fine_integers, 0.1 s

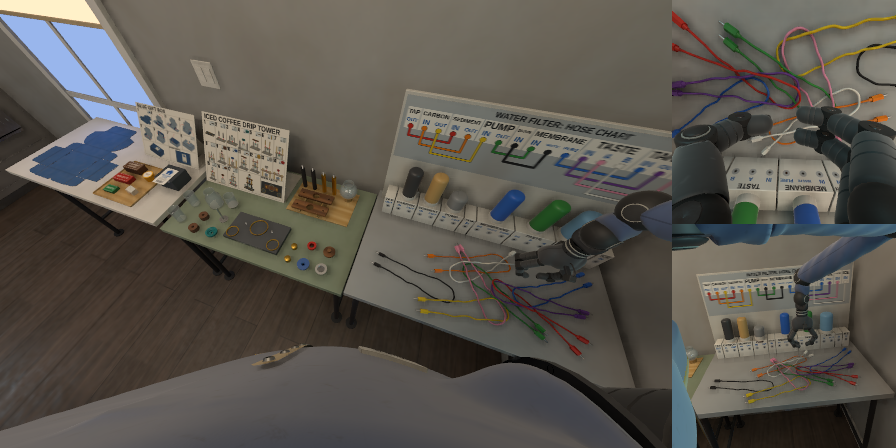R 494 -658 182, 0 1 -100, 29 96 1, 26, tips 0 -25 159, 15 23 160, -15 23 160. Base. Head 4 55. Camera 126 -5 952, 57 4 -82, 7 -100 -1
49404,-65820,18223,4531,31050,92,2583,0,-2492,15882,1517,2342,15965,-1517,2342,15965,0,0,0,692,9562

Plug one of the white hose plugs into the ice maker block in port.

49448,-65848,16435,4528,31052,109,2546,0,-2442,15855,1517,2316,15943,-1517,2316,15943,4,16,1,692,9563
